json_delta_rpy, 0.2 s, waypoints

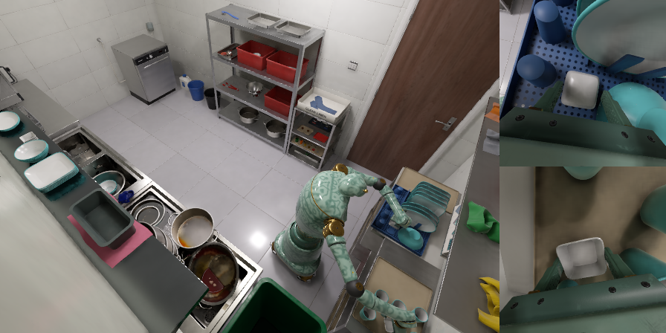R 530 -566 836, 6 0 -100, -13 99 -1, 75. L 602 139 851, 21 47 -86, 92 -40 1, 72. Base. Camera -202 -1011 2499, -19 62 -76, 95 30 1

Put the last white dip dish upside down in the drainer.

{"right": {"position": {"x": 0.1, "y": 0.7, "z": 32.3}, "grip": 0.59}, "left": {"position": {"x": -0.8, "y": 0.3, "z": 29.4}, "rotation": {"roll": -0.4, "pitch": -0.2, "yaw": 0.0}}}
